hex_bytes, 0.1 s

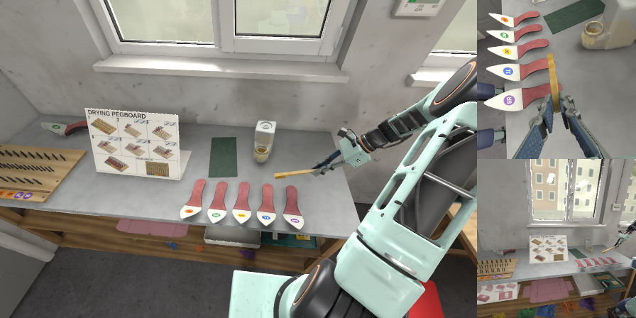R 311 609 475, -57 82 7, 13 1 99, 13. Base. Head 6 49. Camera 757, 0 75 66, 100 0 0

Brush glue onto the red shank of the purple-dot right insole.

70276C81880B8DA7F8F02800800800800800
